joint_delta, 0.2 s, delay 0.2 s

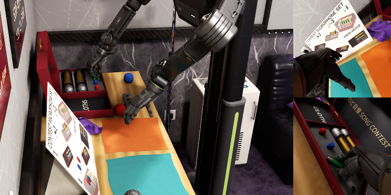R joints 13 67 -63 73 -42 5 110, 387 -451 38, 0 0 -100, 97 26 0, 9, tips 13 24 104, 13 55 105, 5 37 63, -9 34 56, -18 33 50. L joints 89 52 -141 122 8 -55 114, 415 225 177, 0 0 -100, -100 0 0, 81, tips 13 10 103, 18 -89 104, 3 -90 105, -11 -90 102, -24 -88 86. Torso joints 926. Base. Camera 883 1353 911, -35 -81 -47, -92 39 3

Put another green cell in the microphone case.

R500500500499500500500492t500505500i501493500m500500500r500500500l501500500
